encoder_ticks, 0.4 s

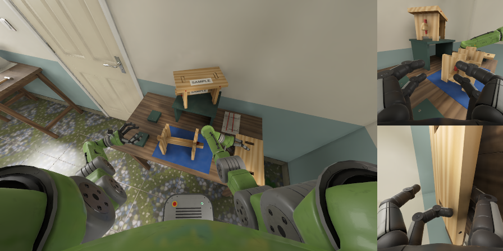R joints -9 7 33 26 69 135 73, 423 -353 80, -30 -90 -32, 11 30 -95, 71, tips 18 -47 146, 18 41 147, -18 42 147, -18 15 116. L joints 47 22 23 20 135 -140 27, 510 310 173, 43 -90 0, -90 -43 0, 56, tips 18 36 136, 18 -36 136, -18 -37 147, -18 38 146. Torso joints 784. Base. Camera 105 0 838, 55 -1 -83, -1 -100 0
1940,2131,2421,2347,2837,3579,2879,71,18,-47,146,18,41,147,-18,42,147,-18,15,116,2578,2295,2310,2273,3580,450,2357,56,18,36,136,18,-36,136,-18,-37,147,-18,38,146,784,0,0,2048

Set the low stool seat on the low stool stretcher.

1946,2102,2497,2294,2694,3673,2794,56,18,-47,146,18,21,144,-18,22,144,-18,24,112,2579,2296,2308,2272,3580,450,2356,56,18,35,136,18,-36,136,-18,-38,147,-18,37,147,784,0,0,2048
